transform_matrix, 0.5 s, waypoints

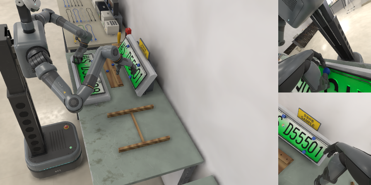R 560 -250 266, 1 9 -100, 100 1 1, 80, tips 17 -2 124, 28 95 125, 6 95 125, -17 95 121. L 331 167 74, -2 -4 -100, 71 70 -4, 9, tips 17 -28 108, 25 -61 109, 6 -45 65, -13 -42 58. Base. Camera 129 -1348 1209, 33 65 -69, 92 -37 9
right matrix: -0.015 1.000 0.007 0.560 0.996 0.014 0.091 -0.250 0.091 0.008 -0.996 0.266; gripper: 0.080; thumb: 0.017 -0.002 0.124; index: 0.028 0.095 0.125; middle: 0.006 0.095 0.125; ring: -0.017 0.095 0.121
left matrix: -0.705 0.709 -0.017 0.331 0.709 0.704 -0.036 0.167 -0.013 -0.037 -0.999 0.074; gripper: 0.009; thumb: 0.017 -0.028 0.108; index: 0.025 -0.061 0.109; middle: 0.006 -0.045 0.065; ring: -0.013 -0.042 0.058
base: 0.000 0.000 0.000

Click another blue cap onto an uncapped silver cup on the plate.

right matrix: -0.014 1.000 0.000 0.560 0.996 0.014 0.093 -0.250 0.093 0.002 -0.996 0.266; gripper: 0.081; thumb: 0.017 -0.001 0.124; ring: -0.016 0.095 0.121
left matrix: -0.705 0.709 -0.017 0.331 0.709 0.704 -0.036 0.167 -0.013 -0.037 -0.999 0.073; gripper: 0.011; thumb: 0.017 -0.026 0.108; index: 0.025 -0.063 0.109
